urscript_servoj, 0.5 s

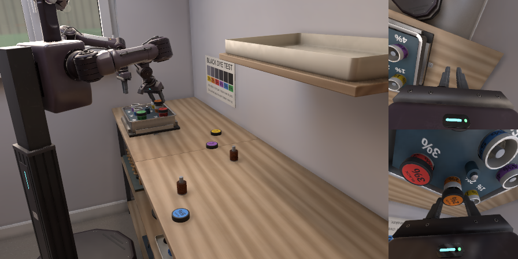R joints 97 19 -104 92 -61 -18 144, 586 1 132, 48 14 -87, -29 96 0, 52. L joints 113 36 -128 73 -71 25 111, 585 302 147, 0 0 -100, 24 97 0, 15. Torso joints 731. Base. Camera -580 -1382 587, 68 65 -33, 68 -73 -6
servoj([1.7004, 0.3387, -1.8228, 1.6083, -1.0565, -0.3200, 2.5131]) # right
rq_move(134) # right
servoj([1.9727, 0.6237, -2.2394, 1.2799, -1.2456, 0.4279, 1.9460]) # left
rq_move(220) # left
set_torso([0.731])
set_base([0.000, 0.000, 0.0000])

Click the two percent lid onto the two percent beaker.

servoj([1.6903, 0.3373, -1.8270, 1.6013, -1.0470, -0.3260, 2.5052]) # right
rq_move(156) # right
set_base([0.000, 0.000, 0.0004])
